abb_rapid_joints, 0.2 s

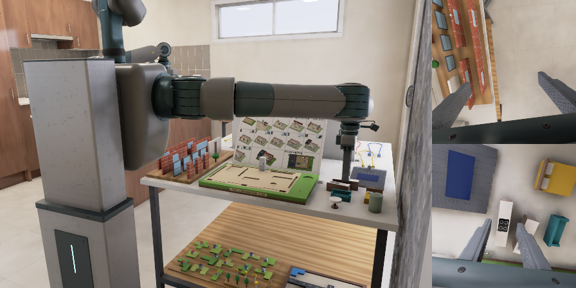R joints 84 73 -95 77 -90 79 -83, 563 -648 42, 0 0 -100, -100 5 0, 48. L joints 101 33 -84 78 -83 103 -134, 692 234 283, 0 0 -100, 0 100 0, 128. Torso joints 684. Base. Camera -719 -655 478, 89 39 -25, 39 -92 -2
T_ROB_R: MoveAbsJ [83.8,72.9,-94.5,77.4,-89.6,79.1,-82.8], vmax, fine, tool0;
T_ROB_R: g_MoveTo 47.9;
T_ROB_L: MoveAbsJ [101.3,33.3,-84.3,78.1,-83.1,103.5,-133.9], vmax, fine, tool0;
T_ROB_L: g_MoveTo 128.0;
Set_torso [683.7];
Set_base [0.0,0.0,0.0];

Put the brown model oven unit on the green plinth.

T_ROB_R: MoveAbsJ [81.4,72.2,-94.9,76.4,-89.6,76.4,-83.0], vmax, fine, tool0;
Set_base [0.1,0.1,0.0];
